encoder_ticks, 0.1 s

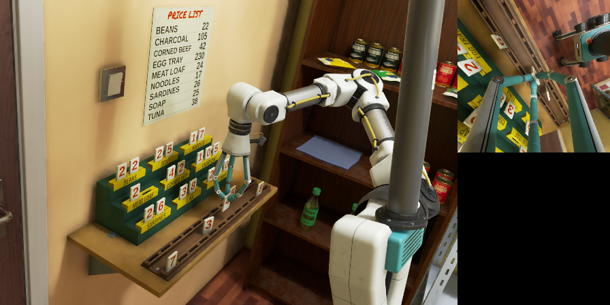R joints 134 41 -105 125 112 -82 -51, 524 -103 87, -1 0 -100, -66 76 1, 1, tips 0 -4 199, 9 6 199, -5 3 199. Torso joints 178. Base. Camera -80 733 711, 54 -72 -43, -74 -65 17
3573,2510,849,3469,3323,1119,1462,1,0,-4,199,9,6,199,-5,3,199,178,0,0,2048

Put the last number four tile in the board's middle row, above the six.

3572,2399,879,3337,3365,1094,1444,8,0,8,193,-8,-5,192,12,-7,191,177,0,0,2048
